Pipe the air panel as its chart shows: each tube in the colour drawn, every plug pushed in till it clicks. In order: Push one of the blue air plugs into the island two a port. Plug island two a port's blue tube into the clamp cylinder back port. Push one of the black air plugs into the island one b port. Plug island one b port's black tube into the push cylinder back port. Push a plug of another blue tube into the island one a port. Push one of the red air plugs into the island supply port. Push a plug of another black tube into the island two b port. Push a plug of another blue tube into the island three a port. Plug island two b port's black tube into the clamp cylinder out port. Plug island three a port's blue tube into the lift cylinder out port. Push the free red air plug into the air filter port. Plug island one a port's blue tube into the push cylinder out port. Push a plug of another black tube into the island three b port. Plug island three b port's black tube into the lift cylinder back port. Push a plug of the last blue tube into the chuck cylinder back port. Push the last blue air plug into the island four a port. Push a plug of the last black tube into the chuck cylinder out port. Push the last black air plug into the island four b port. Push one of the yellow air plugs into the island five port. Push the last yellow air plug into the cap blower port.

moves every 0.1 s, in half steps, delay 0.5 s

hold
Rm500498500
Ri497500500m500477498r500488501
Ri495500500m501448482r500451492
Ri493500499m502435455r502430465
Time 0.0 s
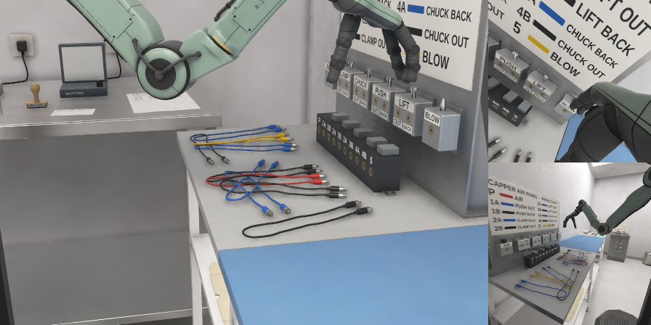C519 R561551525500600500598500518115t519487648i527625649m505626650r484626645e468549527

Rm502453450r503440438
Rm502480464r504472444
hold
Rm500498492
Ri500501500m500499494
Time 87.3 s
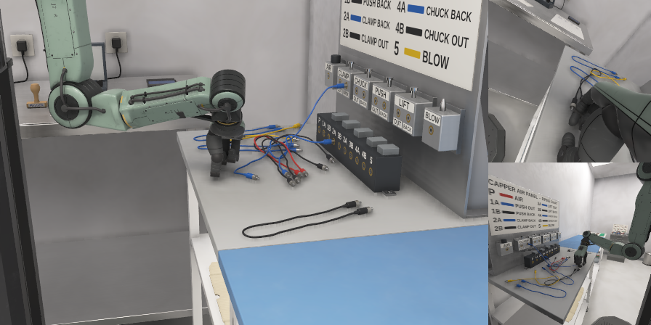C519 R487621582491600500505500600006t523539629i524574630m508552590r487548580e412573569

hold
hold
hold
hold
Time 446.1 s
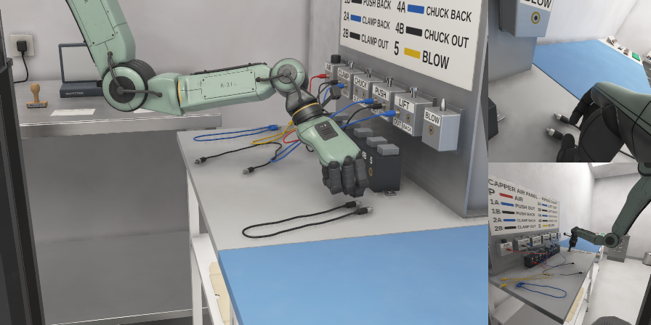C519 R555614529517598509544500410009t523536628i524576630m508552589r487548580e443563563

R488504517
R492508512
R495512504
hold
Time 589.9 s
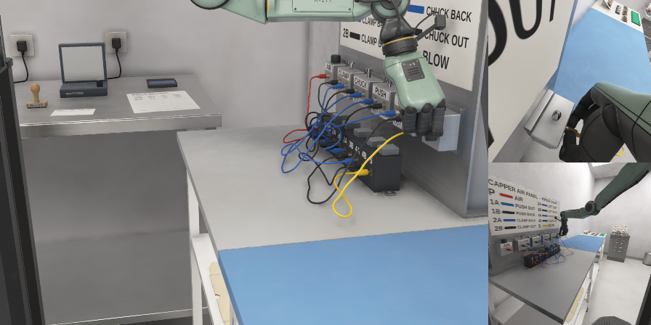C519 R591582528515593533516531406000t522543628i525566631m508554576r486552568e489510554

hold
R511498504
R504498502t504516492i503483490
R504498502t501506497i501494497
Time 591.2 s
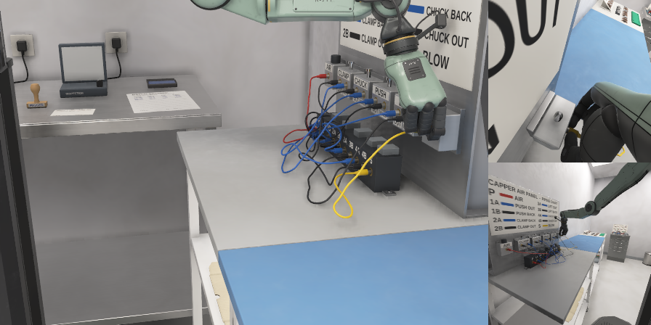C519 R591581528516593533516530406001t519542628i524569632m508554576r486552568e489510554

Rt501502500i500499500m499501506r500500505
Rr500500503
hold
Rm500500501r500500501
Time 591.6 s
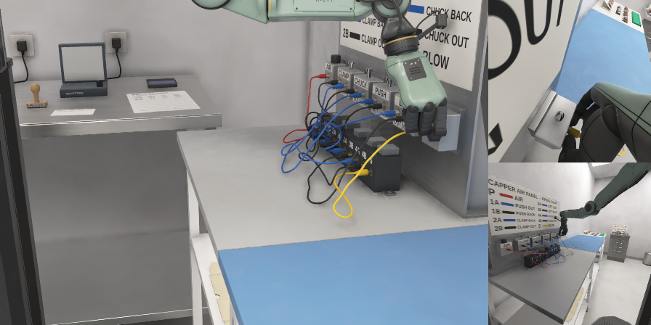C519 R592581528516593533516530406009t520535629i524575630m508552580r486550571e489510554

R498498501t500498500i500502500
R492484499
R483472498t500497500
R467470494t500496500i499503500
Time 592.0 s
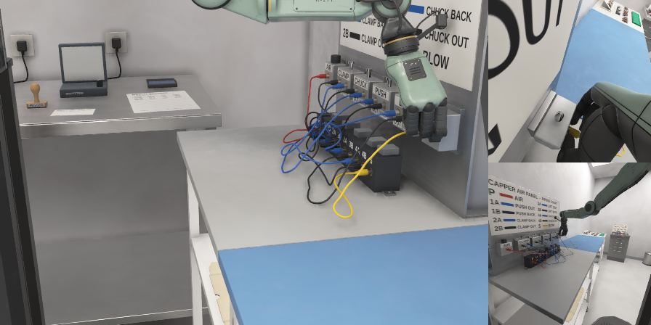C519 R591581528516593533516530406009t522537629i523576630m508552588r486548579e489510554

R448476490500496500500
R436482487497488500500
R429488488496480501500i500501500
R425494486494468499500t500496500i499504500
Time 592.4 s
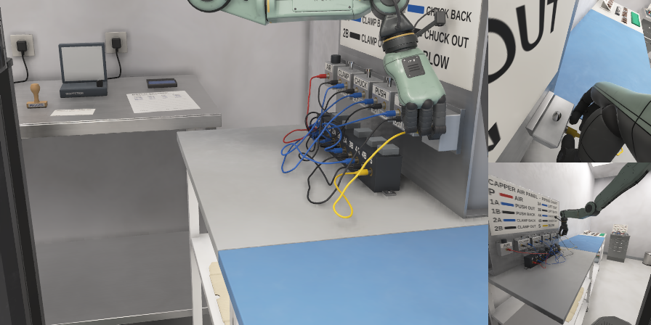C519 R590579528516593533516530406011t522535629i524578630m508552589r486548580e488511554

R423496487490452498500
R421496492489442496500
R421496494489436493500
R423498500489432493500t501497500i500502500
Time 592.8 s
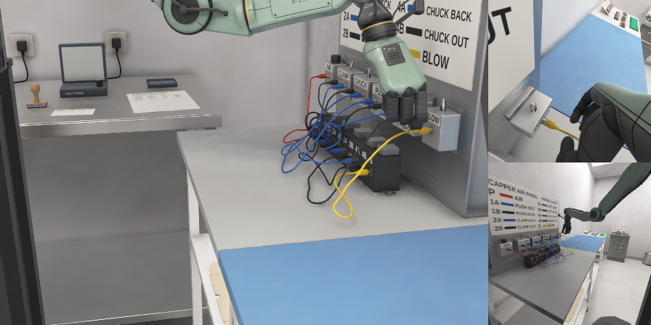C519 R579574525515594532522528407015t522532629i523581630m508552589r486548580e478522554

R427500508491432492500t500496500i499503500
R433500513491434489500i500503500
R433502516494434487500
R432502514497432487500
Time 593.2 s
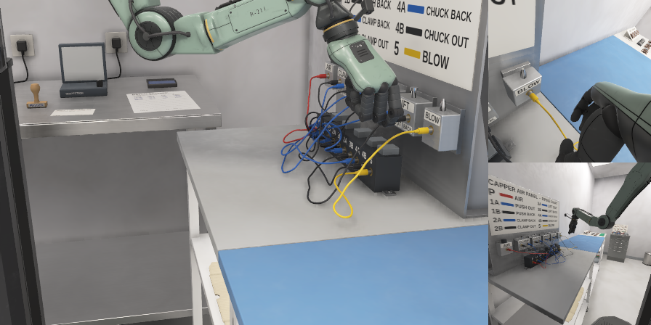C519 R561573523506596528555521419021t522528629i522584630m508552589r486548580e461535554

R433502513498436488500
R440502512500444490500
R465502508501464494500
R488502502502486499500
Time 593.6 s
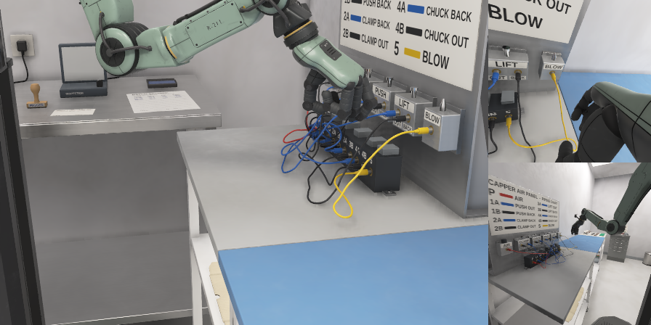C519 R545572524501598522589509456026t522525629i522587631m508552589r486548580e444543554

R500502500
hold
hold
hold
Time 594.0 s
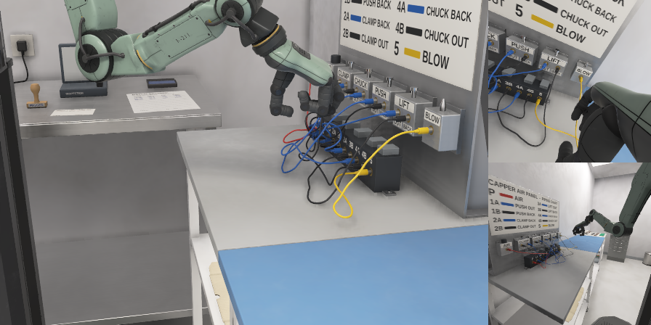C519 R531573527500598520600500499026t522524629i522588631m508552589r486548580e433546555

hold
hold
hold
hold
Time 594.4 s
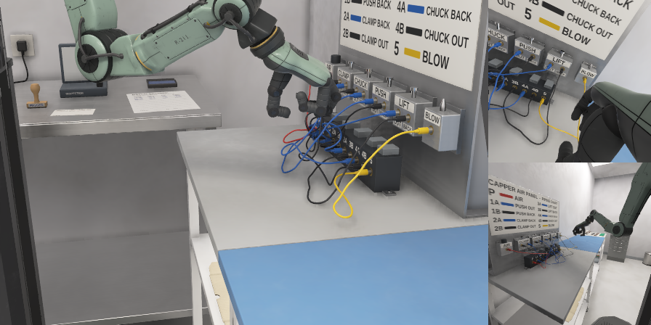C519 R531573527500598520600500502026t522524629i522588631m508552589r486548580e433546554

hold
hold
hold
hold
